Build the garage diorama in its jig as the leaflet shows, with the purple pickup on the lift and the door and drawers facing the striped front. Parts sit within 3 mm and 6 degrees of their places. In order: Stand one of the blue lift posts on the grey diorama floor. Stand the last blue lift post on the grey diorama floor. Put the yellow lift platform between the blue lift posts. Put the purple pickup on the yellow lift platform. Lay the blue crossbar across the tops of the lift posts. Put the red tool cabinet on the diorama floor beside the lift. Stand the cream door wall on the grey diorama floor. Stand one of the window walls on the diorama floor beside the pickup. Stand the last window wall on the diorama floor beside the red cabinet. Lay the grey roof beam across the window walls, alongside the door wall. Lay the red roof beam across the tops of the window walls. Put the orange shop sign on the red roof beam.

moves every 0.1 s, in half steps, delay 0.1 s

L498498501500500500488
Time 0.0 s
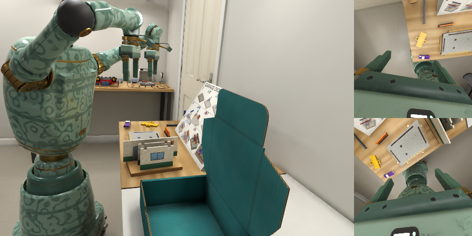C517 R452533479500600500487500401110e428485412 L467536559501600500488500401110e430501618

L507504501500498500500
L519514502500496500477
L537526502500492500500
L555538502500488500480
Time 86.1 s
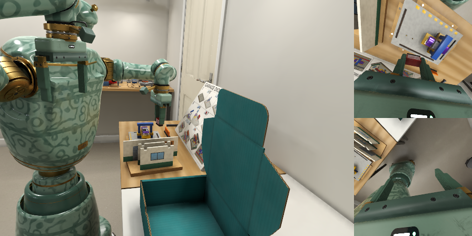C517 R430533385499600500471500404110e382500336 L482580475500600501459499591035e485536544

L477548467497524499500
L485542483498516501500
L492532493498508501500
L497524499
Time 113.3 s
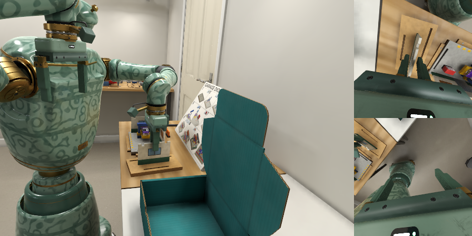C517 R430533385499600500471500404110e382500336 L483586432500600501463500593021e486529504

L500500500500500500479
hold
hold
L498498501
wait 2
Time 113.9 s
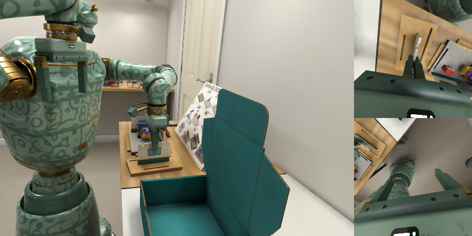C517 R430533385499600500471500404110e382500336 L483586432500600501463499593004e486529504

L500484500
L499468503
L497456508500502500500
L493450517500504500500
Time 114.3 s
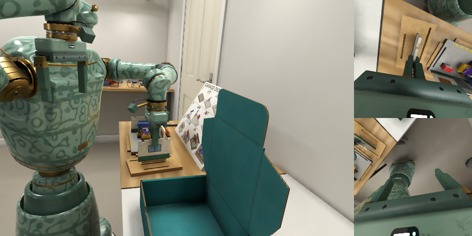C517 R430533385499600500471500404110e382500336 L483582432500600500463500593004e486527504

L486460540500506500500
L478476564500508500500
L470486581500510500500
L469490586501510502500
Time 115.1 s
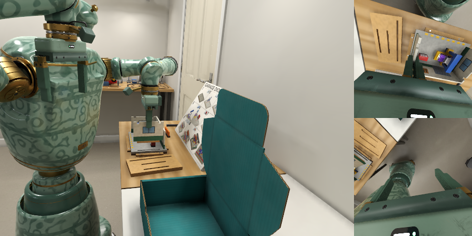C517 R430533385499600500471500404110e382500336 L474576457500600499474501597004e488522528

L496528506
L498520501
L500512500
L500506500
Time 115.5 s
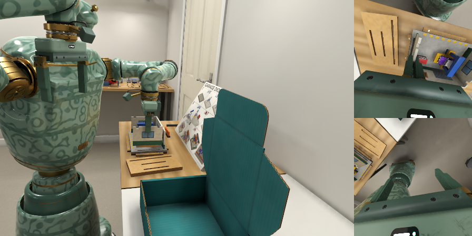C517 R430533385499600500471500404110e382500336 L474581457500600500475500597004e488525528

hold
L498500501
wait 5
L502500499
L504500498
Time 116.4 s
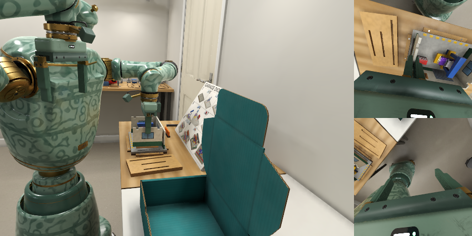C517 R430533385499600500471500404110e382500336 L474581458500600500475500597004e488526528

L506502499
L506502499501498497500
L506502499
L502506499
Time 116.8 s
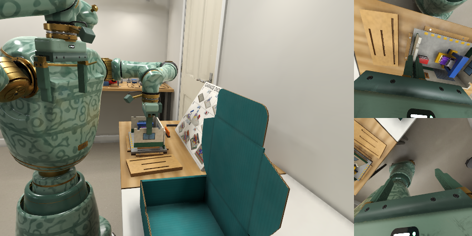C517 R430533385499600500471500404110e382500336 L476582457501600500474500597004e488526528

L498510501
L498510501
L500510500
L500510500
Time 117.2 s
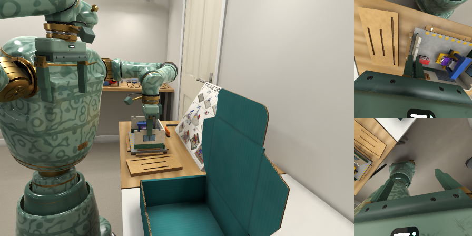C517 R430533385499600500471500404110e382500336 L476584457501600500474500597004e488527528

L500508500
hold
hold
hold
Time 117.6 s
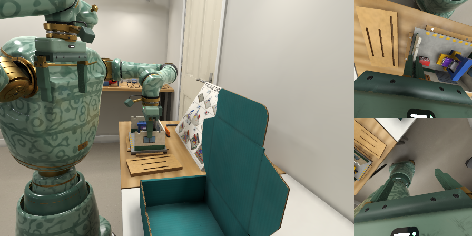C517 R430533385499600500471500404110e382500336 L476585457501600500474500597004e488528528

L498500501500500500513
hold
hold
hold
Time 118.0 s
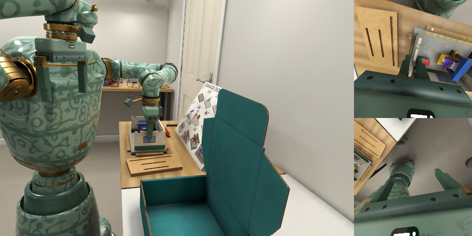C517 R430533385499600500471500404110e382500336 L476585457501600500474500597017e488528528

L500496500
L500482500
L500462500
L499436503500490500500
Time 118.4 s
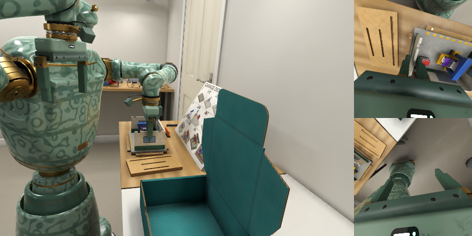C517 R430533385499600500471500404110e382500336 L476583457501600500474500597017e488525528

L500414504500478500500
L503406505500468500500
L504408509500464500500
L507420514502462499500
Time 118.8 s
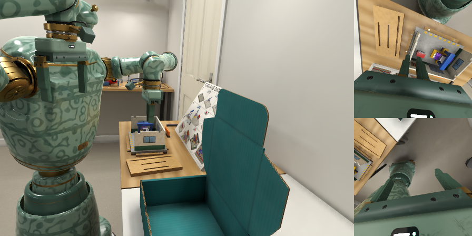C517 R430533385499600500471500404110e382500336 L476564458501600499457501590017e485509530

L508432521502462499500
L511444528500462500500
L513454531500462500504
L515464535500462500500
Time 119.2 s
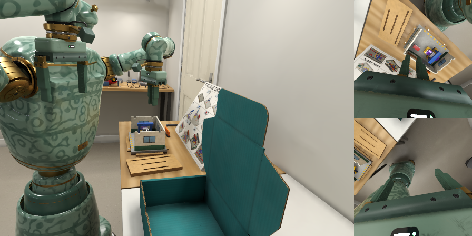C517 R430533385499600500471500404110e382500336 L478550463501600500434501575017e481498536

L515474540500462500500
L517484545500464500500
L519490549500464500500
L520496550502462499500
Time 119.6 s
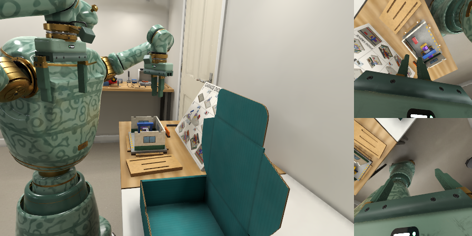C517 R430533385499600500471500404110e382500336 L482545472501600499415501553021e477495545

L521500552502462499504
L522502554500462500500
L522502554500462500500
L521502552500464500500
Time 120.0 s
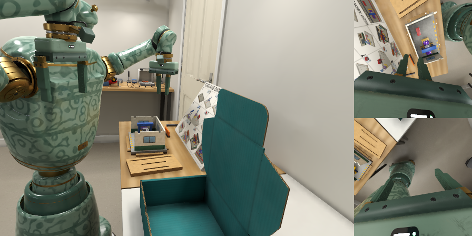C517 R430533385499600500471500404110e382500336 L487546483501600500404501527025e473495556

L521504552500464500500
L522504554502462499500
L522502554502462499500
L522502554500462500500
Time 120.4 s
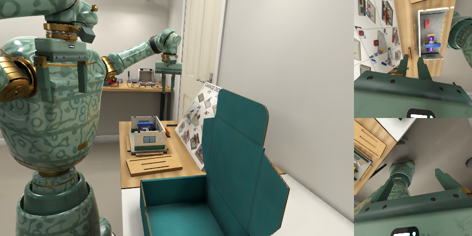C517 R430533385499600500471500404110e382500336 L492547495501600500400501498025e469497565

L522504554500464500505
L521504552500464500500
L521502552502462499500
L521502552503462501500
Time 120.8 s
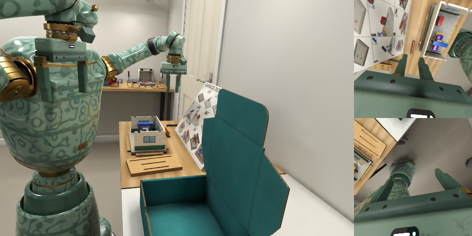C517 R430533385499600500471500404110e382500336 L496547505501600500403501474030e465499571

L521504552500464500500
L524504553500462500500
L522502554500462500500
L521502552502464499500
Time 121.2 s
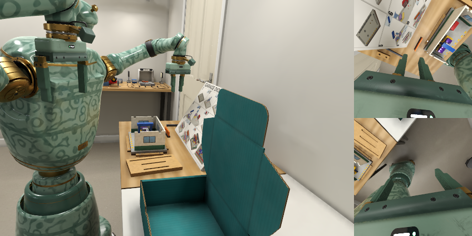C517 R430533385499600500471500404110e382500336 L502549519500600500417500444030e460502578

L521504552502464499500
L523502551500462500500e489520519
L521504552500462500500e491524518
L520508550502462499500
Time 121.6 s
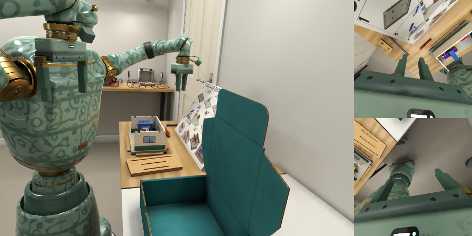C517 R430533385499600500471500404110e382500336 L507549530500600500436500423030e457506582

L521510548502464499500
L520516546500464500500
L517524543500464500500
L515532540500462500500
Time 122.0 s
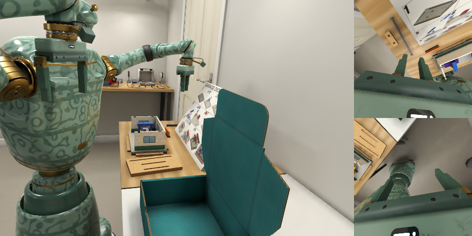C517 R430533385499600500471500404110e382500336 L511553541500600500460500408030e455510585

L514540533502462499500
L512552530502464499500
L510562524499464498500
L507574519499462498500
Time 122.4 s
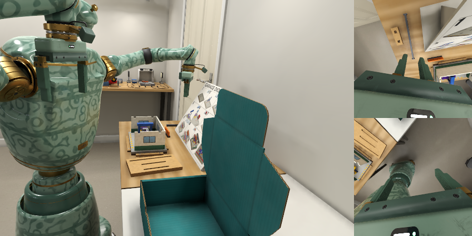C517 R430533385499600500471500404110e382500336 L514563548499600501487501401030e454515587

L504582513500464500500
L502576508500470500500
L500564504500474500500
L499548503499482498500
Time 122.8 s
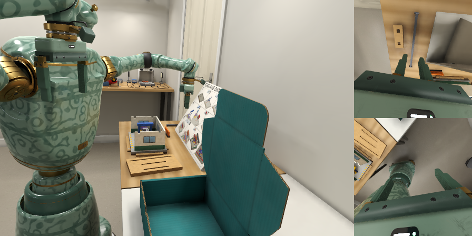C517 R430533385499600500471500404110e382500336 L515580550499600501513501401030e454519588

L500532500499490498500
L500516500500494500500
hold
hold
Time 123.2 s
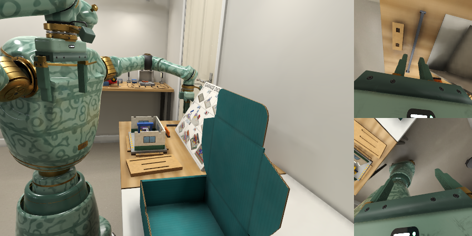C517 R430533385499600500471500404110e382500336 L515586551499600500521501402030e455521588

hold
hold
L503516501499502498500
L508536503
L510552502e507522497
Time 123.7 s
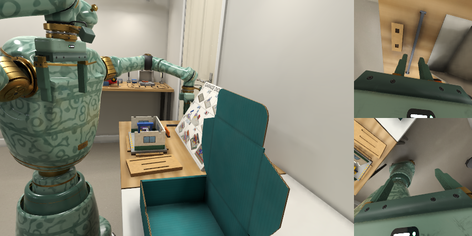C517 R430533385499600500471500404110e382500336 L516590551500600500520500402030e455522587

L507558501
L503552501499502498500
L501538502
L498528501
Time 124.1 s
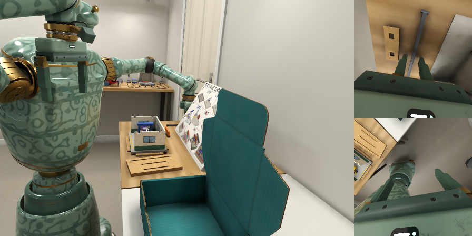C517 R430533385499600500471500404110e382500336 L517601551500600500519500402030e457526586

L500520500
hold
hold
hold
L497502499500500500476
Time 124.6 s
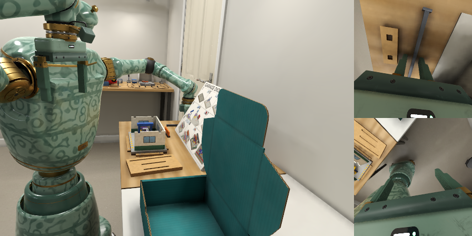C517 R430533385499600500471500404110e382500336 L517603551501600500519500402030e458526586

hold
L499502498
hold
hold
hold
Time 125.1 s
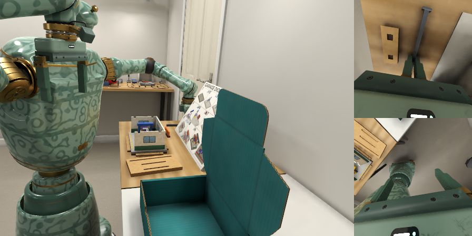C517 R430533385499600500471500404110e382500336 L517603551500600501519500402007e458526586

L499484498
L499464498500502500500
L493436503500510500500
L483414506500520500500
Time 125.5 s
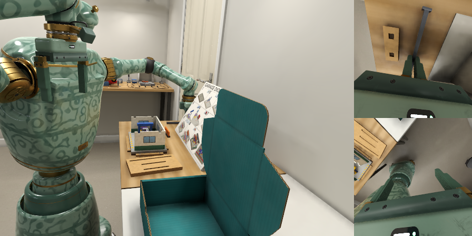C517 R430533385499600500471500404110e382500336 L517596551500600500516500401007e456525587

L474402506500526500500
L469400504500530500500
L462402499501534502500
L456408492501536502500
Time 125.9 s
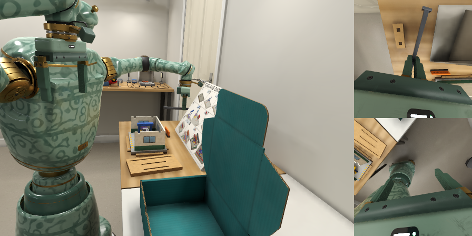C517 R430533385499600500471500404110e382500336 L510575552501600500494500400007e449523591

L452418483501538502500
L448430474501538502500
L443442461501538502500
L442452450499536503500e500478496
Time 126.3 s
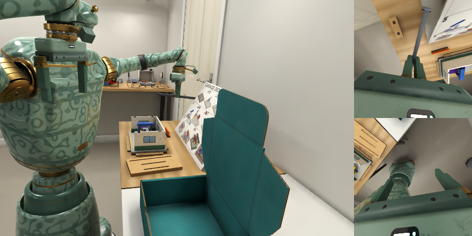C517 R430533385499600500471500404110e382500336 L499559546501600500467500406007e446522593

L444466440499536503500
L445476433501538502500
L448490425501538502500
L452498419499538503500
